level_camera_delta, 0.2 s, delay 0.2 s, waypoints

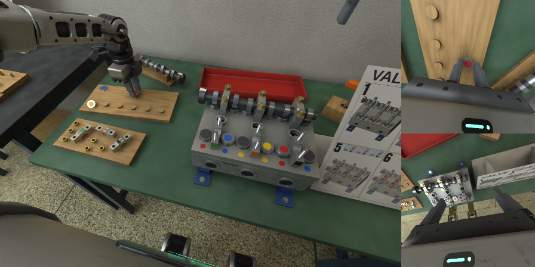R 279 112 296, 0 100 0, 97 0 -25, 110. L -235 427 509, 0 100 0, 26 0 97, 27. Base. Head 14 53. Camera 461, 0 80 60, 100 0 0

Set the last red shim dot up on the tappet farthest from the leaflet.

R500500500 L573418426500500500473 B500500500
